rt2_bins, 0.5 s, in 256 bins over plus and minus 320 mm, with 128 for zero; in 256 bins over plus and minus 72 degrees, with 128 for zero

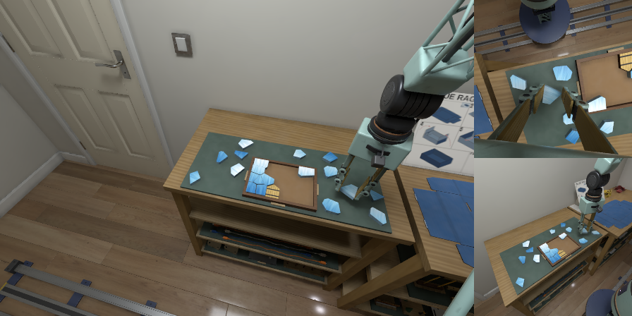R 546 -32 90, 0 -1 -100, 34 94 -1, 50. Camera 58 230 674, 66 17 -73, 25 -97 0

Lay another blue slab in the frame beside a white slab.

0 136 144 128 128 128 215 191
